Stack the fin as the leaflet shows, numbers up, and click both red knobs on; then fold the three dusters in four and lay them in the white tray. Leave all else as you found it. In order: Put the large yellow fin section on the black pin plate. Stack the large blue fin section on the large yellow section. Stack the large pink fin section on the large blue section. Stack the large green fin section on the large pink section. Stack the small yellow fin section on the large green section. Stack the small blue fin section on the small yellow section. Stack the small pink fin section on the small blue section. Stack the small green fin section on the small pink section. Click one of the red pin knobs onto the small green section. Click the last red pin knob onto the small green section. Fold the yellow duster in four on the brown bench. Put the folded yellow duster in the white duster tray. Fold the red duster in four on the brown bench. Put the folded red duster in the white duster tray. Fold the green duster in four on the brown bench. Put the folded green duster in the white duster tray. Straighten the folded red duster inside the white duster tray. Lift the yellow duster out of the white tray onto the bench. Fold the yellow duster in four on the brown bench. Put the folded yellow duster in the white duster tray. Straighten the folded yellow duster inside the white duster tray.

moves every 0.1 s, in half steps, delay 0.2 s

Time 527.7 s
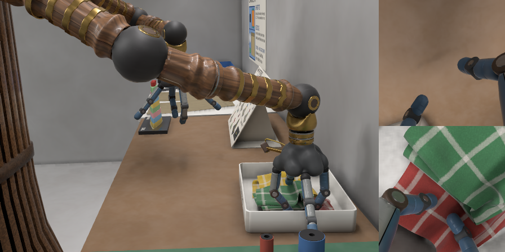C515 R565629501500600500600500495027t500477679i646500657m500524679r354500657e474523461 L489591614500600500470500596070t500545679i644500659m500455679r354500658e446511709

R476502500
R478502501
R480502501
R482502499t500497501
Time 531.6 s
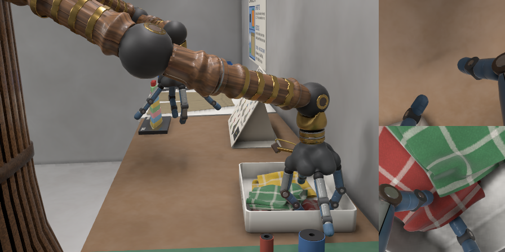C515 R574628499505600500600495495042t500469679i646500657m500531679r354500657e477522466 L489591614500600500470500596070t500545679i644500659m500455679r354500658e446511709

Rt500504500
Rt500504500m500495500
Rt500504500
Rt500505500m500496500
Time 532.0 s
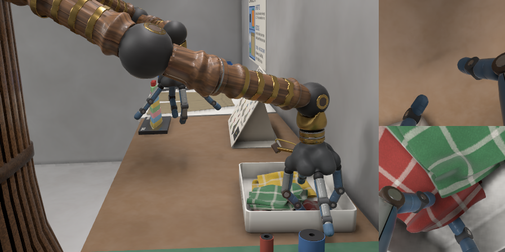C515 R574628499505600500600495495032t500473679i646500657m500525678r354500657e477522466 L489591614500600500470500596070t500545679i644500659m500455679r354500658e446511709

Rt500505500m500495500
Rt500505500m500495500
Rt500505500m500495500
Rt500505500m500495500
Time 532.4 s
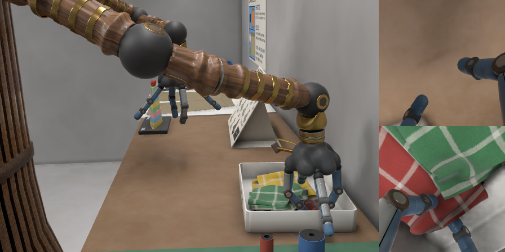C515 R574628499505600500600495495021t500479679i646500657m500520679r354500657e477522466 L489591614500600500470500596070t500545679i644500659m500455679r354500658e446511709

Rt500505500m500495500
Rt500505500m500495500
Rt500506500m500494500
Rt500506499m500494499
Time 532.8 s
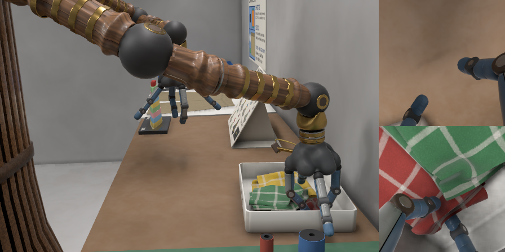C515 R574628499505600500600495495011t500485679i646500657m500515679r354500657e477522466 L489591614500600500470500596070t500545679i644500659m500455679r354500658e446511709

Rt500507499m500493499
Rt500507499m500492500
Rt500504499m500491501
Rt500513493i498500502m500481489r502500502
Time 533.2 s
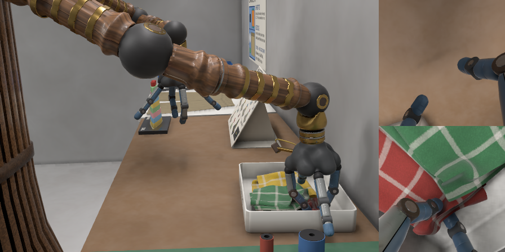C515 R574628499505600500600495495004t500489680i646500657m500512681r354500657e477522466 L489591614500600500470500596070t500545679i644500659m500455679r354500658e446511709

Rt500523486i496500504m500467477r506500505
Rt500530480i493500506m500458467r508500506
Ri492500506m500458468r508500506
Ri492500506r508500506
